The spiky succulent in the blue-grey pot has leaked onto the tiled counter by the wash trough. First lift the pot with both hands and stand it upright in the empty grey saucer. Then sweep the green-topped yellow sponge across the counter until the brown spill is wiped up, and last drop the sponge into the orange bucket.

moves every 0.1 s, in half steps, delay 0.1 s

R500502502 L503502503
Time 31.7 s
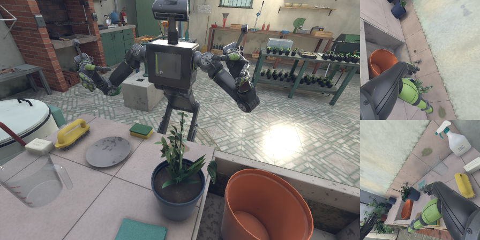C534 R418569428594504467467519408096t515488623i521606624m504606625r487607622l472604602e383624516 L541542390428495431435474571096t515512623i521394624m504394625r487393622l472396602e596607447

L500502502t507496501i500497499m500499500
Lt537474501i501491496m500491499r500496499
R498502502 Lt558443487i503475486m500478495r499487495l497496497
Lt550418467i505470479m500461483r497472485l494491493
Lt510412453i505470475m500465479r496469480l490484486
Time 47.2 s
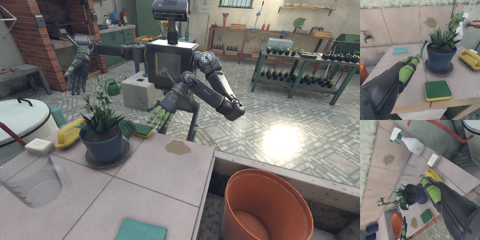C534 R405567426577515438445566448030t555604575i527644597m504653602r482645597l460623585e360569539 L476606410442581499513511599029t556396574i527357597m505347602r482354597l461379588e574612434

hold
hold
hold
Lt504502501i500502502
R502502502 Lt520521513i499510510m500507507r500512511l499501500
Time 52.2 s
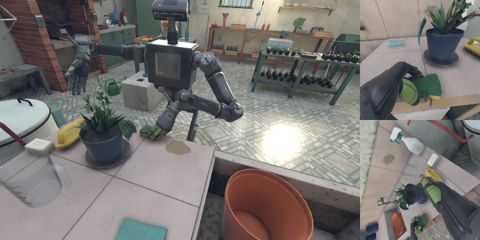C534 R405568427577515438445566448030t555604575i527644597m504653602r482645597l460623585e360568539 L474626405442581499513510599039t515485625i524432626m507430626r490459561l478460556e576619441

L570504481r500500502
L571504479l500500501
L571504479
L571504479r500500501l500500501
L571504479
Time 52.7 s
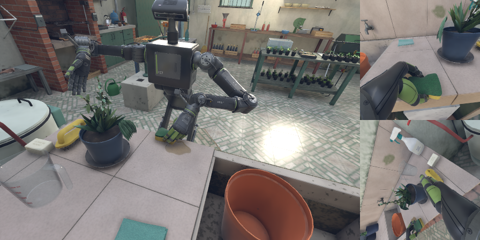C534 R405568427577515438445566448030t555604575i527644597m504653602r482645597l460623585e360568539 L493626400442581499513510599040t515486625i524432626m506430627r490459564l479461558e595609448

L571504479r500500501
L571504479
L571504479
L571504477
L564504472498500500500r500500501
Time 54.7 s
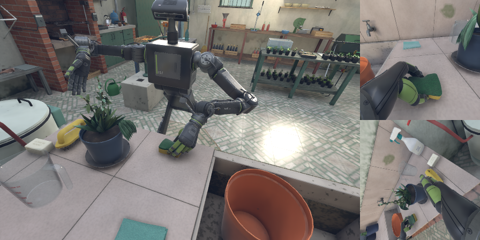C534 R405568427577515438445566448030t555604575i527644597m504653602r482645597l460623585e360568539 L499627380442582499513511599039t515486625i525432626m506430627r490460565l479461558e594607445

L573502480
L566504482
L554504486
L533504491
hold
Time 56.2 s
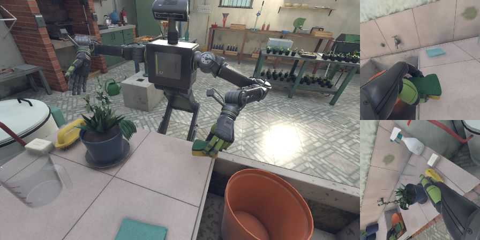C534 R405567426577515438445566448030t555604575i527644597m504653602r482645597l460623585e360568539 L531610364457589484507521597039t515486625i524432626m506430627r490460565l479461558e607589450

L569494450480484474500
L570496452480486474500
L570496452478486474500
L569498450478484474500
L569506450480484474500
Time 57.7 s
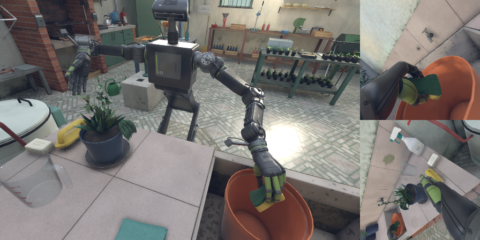C534 R406568426577515438445566448030t555604575i527644597m504653602r482645597l460623585e360568539 L576627329511582444501556583039t515486625i524432626m506430627r490460565l479461558e601599448

hold
hold
hold
hold
L498498502
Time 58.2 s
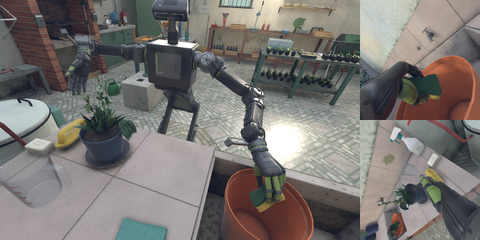C534 R406568426577515438445566448030t555604575i527644597m504653602r482645597l460623585e360568539 L576627329512582444500556583039t515486625i524432626m506430627r490460565l479461558e600599447

hold
hold
L498500502
hold
hold
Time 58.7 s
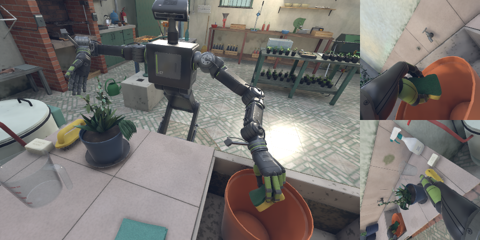C534 R406568426577515438445566448030t555604575i527644597m504653602r482645597l460623585e360568539 L576626330512582444500556583039t515486625i524432626m506430627r490460565l479461558e600599447

Lt500495500i499500500m500501499
Lt500505501i500488501m500489500l500500501
Lt500516500i500474500m500477499r500500501
Lt500517499i500473499m500476499
Lt500515498i499480498m500480498
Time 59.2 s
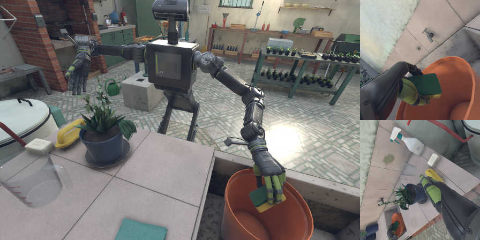C534 R406568426577515438445566448030t555604575i527644597m504653602r482645597l460623585e360568539 L576626330512582444500556583068t515496626i524413627m506413627r490460566l478461559e600599447

Lt500507499i499492499m500491499
Lt500502500
Lm500501500
Li500501500
hold
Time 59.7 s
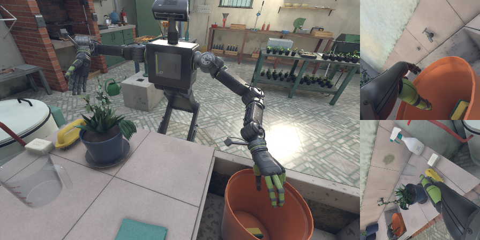C534 R406568426577515438445566448030t555604575i527644597m504653602r482645597l460623585e360568539 L576626330512582444500556583091t515506625i523400626m506400625r490460566l478461559e600599447

hold
hold
hold
hold
hold
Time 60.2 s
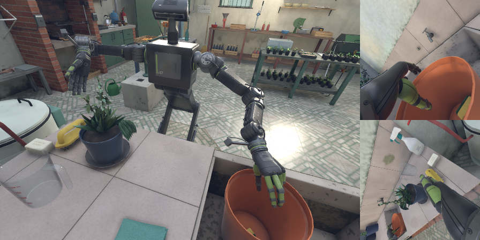C534 R406568426577515438445566448030t555604575i527644597m504653602r482645597l460623585e360568539 L576626330512582444500556583090t515506625i523401626m506400625r490460566l478461559e600599447

hold
L499490506
L497470515
L495450526
L495434532
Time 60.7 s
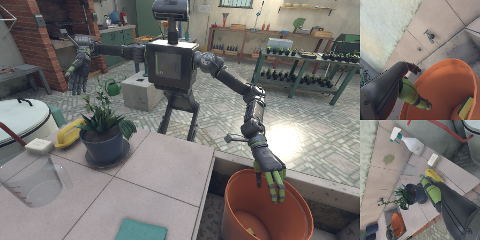C534 R406568426577515438445566448030t555604575i527644597m504653602r482645597l460623585e360568539 L576622331512582444500556583090t515506625i523401626m506400625r490460566l478461559e602598448

L492428539
L489428545
L489434554
L488438560
L486444566
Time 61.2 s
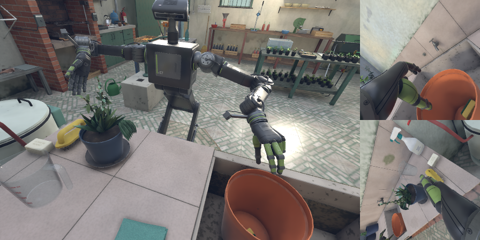C534 R406567426577515438445566448030t555604575i527644597m504653602r482645597l460623585e360568539 L573603343512582444500556583090t515506625i523401626m506400625r490460566l478461559e610586454

L485450571
L486456570
L486458568
L488466558
L493476542
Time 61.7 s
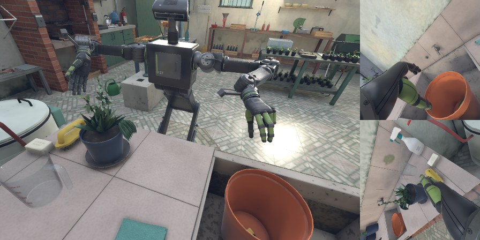C534 R406567427577515438445565448030t555604575i527644597m504653602r482645597l460623585e360568539 L569589362512582444500556583090t515506625i523401626m506400625r490460566l478461559e616567464

L495486526
L498496511
hold
hold
hold
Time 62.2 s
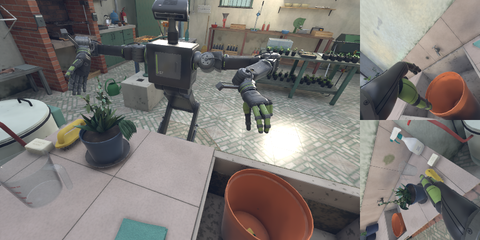C534 R406567427577515438445566448030t555604575i527644597m504653602r482645597l460623585e360568539 L568586366512582445500556583090t515506625i523401626m506400625r490460566l478461559e617560468

hold
hold
L502504502
hold
hold
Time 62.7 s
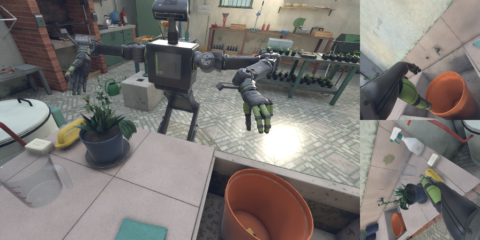C534 R406567427577515438445565448030t555604575i527644597m504653602r482645597l460623585e360568539 L569587366512582445500556583090t515506625i523401626m506400625r490460566l478461559e617560468

hold
hold
hold
hold
hold
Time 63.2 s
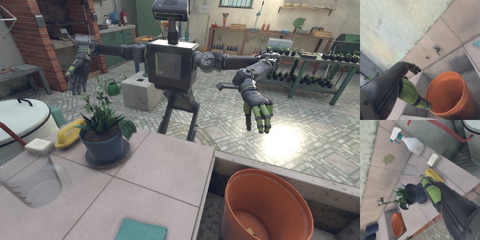C534 R406567427577515438445565448030t555604575i527644597m504653602r482645597l460623585e360568539 L569587366512582445500556583090t515506625i523401626m506400625r490460566l478461559e617560468

hold
hold
hold
hold
hold
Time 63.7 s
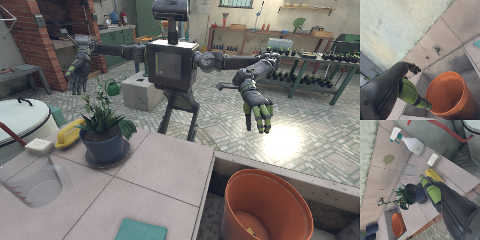C534 R406567427577515438445565448030t555604575i527644597m504653602r482645597l460623585e360568539 L569587366512582445500556583090t515506625i523401626m506400625r490460566l478461559e617560468

hold
hold
hold
hold
hold
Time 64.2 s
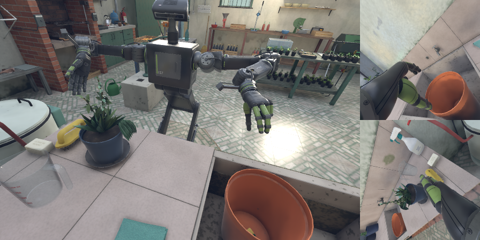C534 R406567427577515438445565448030t555604575i527644597m504653602r482645597l460623585e360568539 L569587366512582445500556583090t515506625i523401626m506400625r490460566l478461559e617560468

done
